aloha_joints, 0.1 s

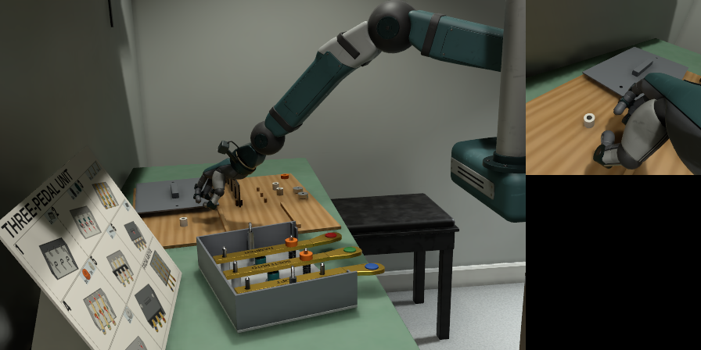R joints -61 66 70 -4 47, 398 686 830, -24 49 -84, 90 43 -1, 17, tips 17 24 106, 17 69 107, 6 44 74. Torso joints 640. Base. Camera -915 609 1261, 96 -5 -27, -7 -100 -4
[-1.068, 1.153, 1.218, -0.061, 0.826, 0.18, 0.017, 0.024, 0.106, 0.017, 0.069, 0.107, 0.006, 0.044, 0.074, 0.640, 0.000, 0.000, 0.000]

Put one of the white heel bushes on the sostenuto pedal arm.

[-1.065, 1.161, 1.216, -0.074, 0.824, 0.17, 0.017, 0.024, 0.107, 0.017, 0.069, 0.108, 0.006, 0.044, 0.074, 0.640, 0.000, 0.000, 0.000]
